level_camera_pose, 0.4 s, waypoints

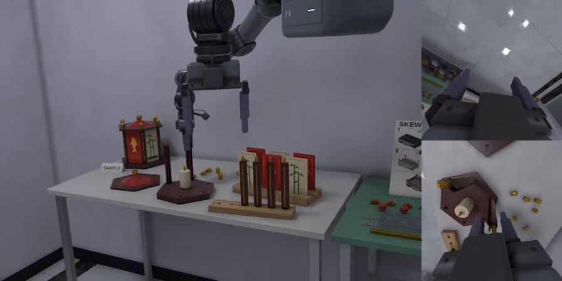R -120 449 1849, 0 100 0, 16 0 99, 38. L 3 166 831, 0 100 0, -100 0 6, 94. Base. Camera 628, -1 23 97, 100 5 0
R470612712500600500516500599038 L501541458500600500400500506094 B500500500

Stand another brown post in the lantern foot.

R471598710501600500517500599038 L501542458
